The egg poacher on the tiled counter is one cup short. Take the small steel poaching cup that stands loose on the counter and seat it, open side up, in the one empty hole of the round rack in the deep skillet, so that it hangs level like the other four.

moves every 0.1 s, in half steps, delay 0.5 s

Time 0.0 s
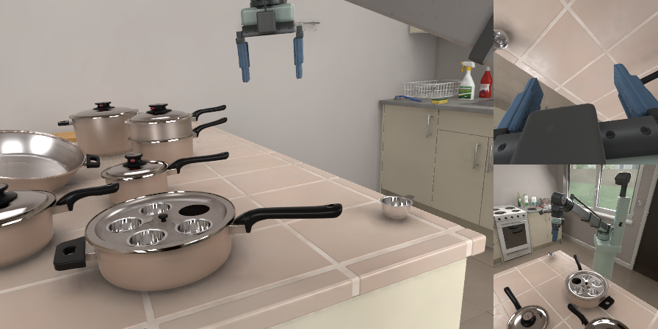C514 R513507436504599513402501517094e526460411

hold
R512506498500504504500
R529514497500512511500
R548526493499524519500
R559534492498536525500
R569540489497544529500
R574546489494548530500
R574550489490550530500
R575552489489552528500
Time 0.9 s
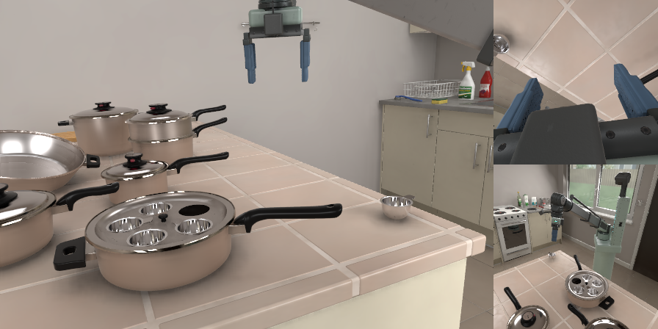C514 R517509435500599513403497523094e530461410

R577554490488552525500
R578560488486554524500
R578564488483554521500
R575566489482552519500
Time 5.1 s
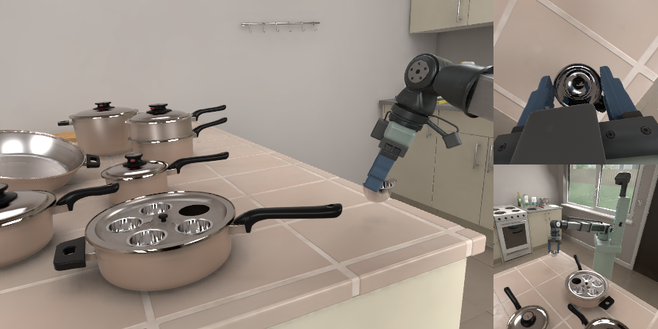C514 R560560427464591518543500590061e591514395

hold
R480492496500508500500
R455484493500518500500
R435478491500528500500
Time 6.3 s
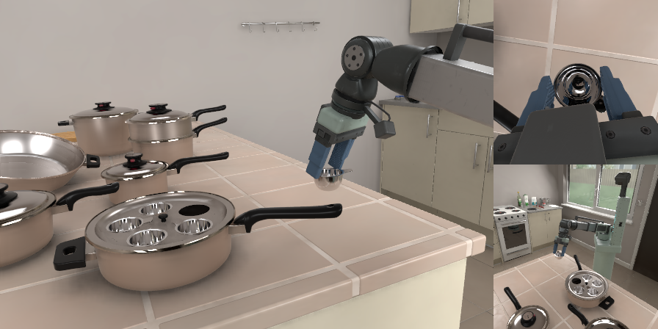C514 R532551423476592532579500561061e560506386

R421490488500540500500
R425492487499538502500
R424494487501538503500
R424496487500538500500
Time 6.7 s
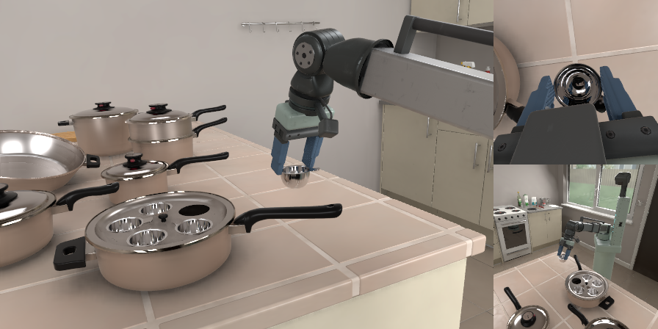C514 R518549421484592537592500540061e546504383

R422496486500540500500
R424500487500540500500
R424502485500538500500
R424508487500538500500
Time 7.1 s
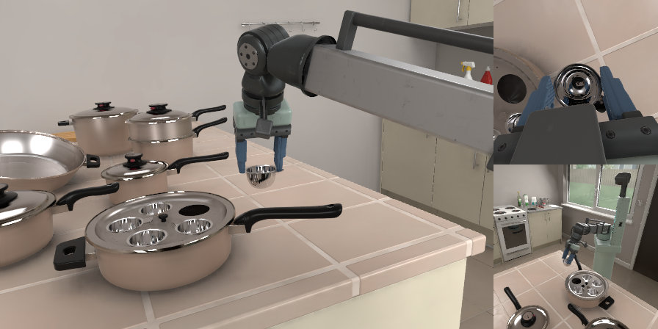C514 R503547418495592540599500513061e525501379

R430514487500536500500
R446522489499528502500
R466526493499518502500
R484520496
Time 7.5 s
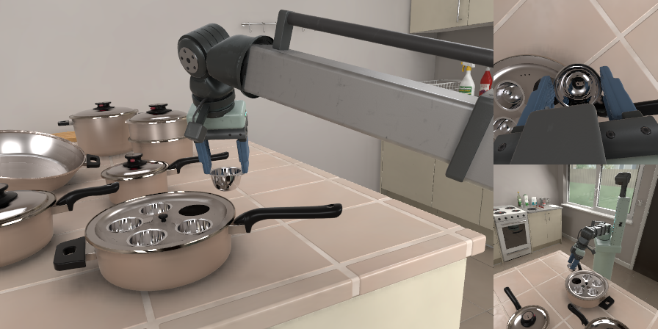C514 R487546415506591540599500485061e505500377

hold
hold
hold
R502514505500502500500
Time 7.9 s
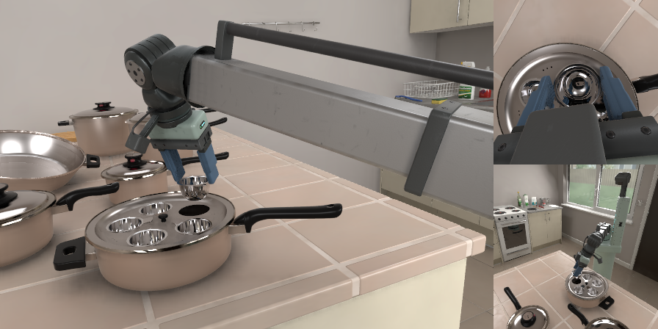C514 R474550413515591538593500463061e486502377

R503528508
R501536507501502498500
R501532503
R500530500
R502524501
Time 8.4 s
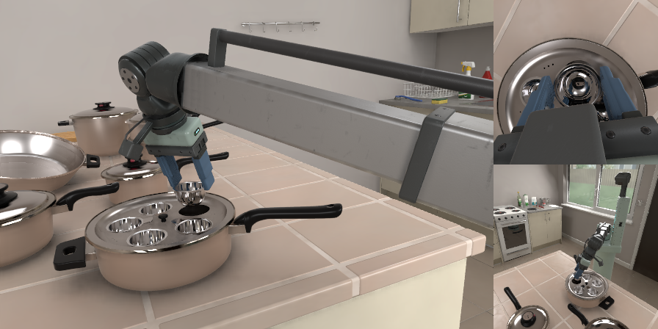C514 R472552412515592537592501461061e484505377

R500520500
R500514500
hold
R500502500
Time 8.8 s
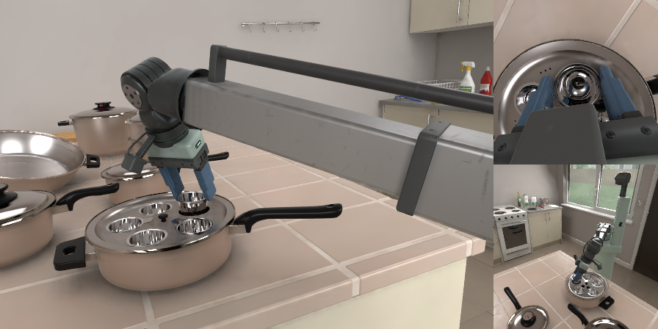C514 R473558414516591537592500460061e483510378

hold
hold
R500500500500500500510
R500500500500500500506
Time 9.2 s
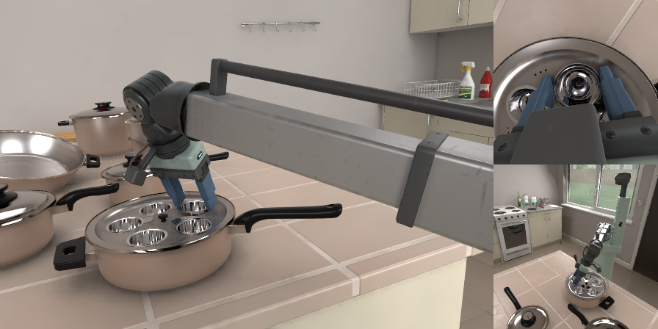C514 R473562414516591537592500460061e483514378

hold
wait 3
R500488500
R499470497
R494446487500500500527
